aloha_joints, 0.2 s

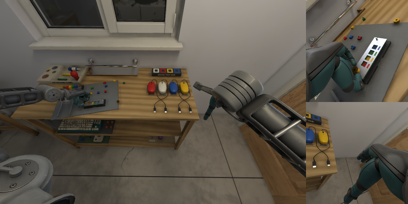R joints 97 15 -84 91 -119 88 -106, 578 39 236, 0 0 -100, 100 0 0, 96, tips 15 -12 123, 21 106 124, 4 106 125, -13 107 122. L joints 53 125 -93 109 103 -15 -2, 268 676 27, 0 -1 -100, -94 -34 0, 14, tips 17 -26 107, 17 -68 108, 6 -43 74, -10 -41 66. Torso joints 389. Camera 216 49 625, 46 40 -80, 66 -76 0
[0.921, 2.175, -1.625, 1.904, 1.795, -0.255, -0.034, 0.15, 0.017, -0.026, 0.107, 0.017, -0.068, 0.108, 0.006, -0.043, 0.074, -0.010, -0.041, 0.066, 1.685, 0.271, -1.469, 1.580, -2.082, 1.528, -1.848, 1.00, 0.015, -0.012, 0.123, 0.021, 0.106, 0.124, 0.004, 0.106, 0.125, -0.013, 0.107, 0.122, 0.389]

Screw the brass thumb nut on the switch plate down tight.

[0.813, 2.181, -1.567, 1.951, 1.364, -0.229, 0.549, 0.15, 0.017, -0.026, 0.106, 0.017, -0.067, 0.108, 0.006, -0.043, 0.074, -0.010, -0.041, 0.065, 1.686, 0.271, -1.467, 1.579, -2.080, 1.529, -1.850, 1.00, 0.015, -0.012, 0.123, 0.021, 0.106, 0.124, 0.004, 0.106, 0.125, -0.013, 0.107, 0.122, 0.388]
